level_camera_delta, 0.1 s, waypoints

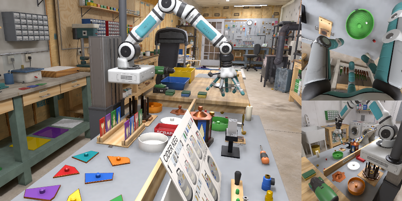R 448 317 1395, 13 99 5, 72 -13 68, 63, tips 0 -45 147, 113 -36 129, 22 30 147, -22 30 147, -113 -36 129. Base. Camera 554, 0 26 97, 100 -1 0

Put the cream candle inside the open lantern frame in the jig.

R560520546504512496487t500512497i500500499m494492497r506492497l500500499 B500500500
